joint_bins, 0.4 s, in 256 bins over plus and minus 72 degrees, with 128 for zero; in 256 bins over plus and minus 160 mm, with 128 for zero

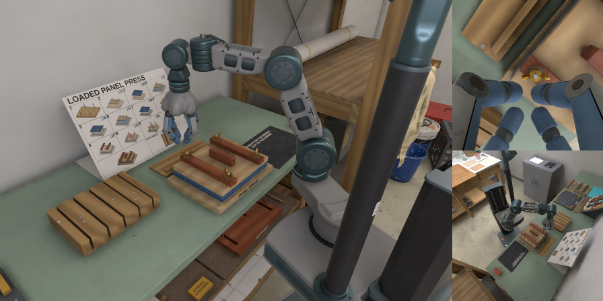R joints 16 -61 19 75 -2 86 -145, 509 245 167, 0 0 -100, -98 -21 0, 21, tips 0 -21 156, 18 0 155, 0 19 155, -19 0 156. Torso joints 546. Base. Camera -270 623 666, 69 -49 -54, -56 -83 2

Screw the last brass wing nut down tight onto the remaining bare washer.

129 129 126 128 127 130 128 43 128 125 130 135 128 131 128 134 131 122 128 131 128 128 128 128
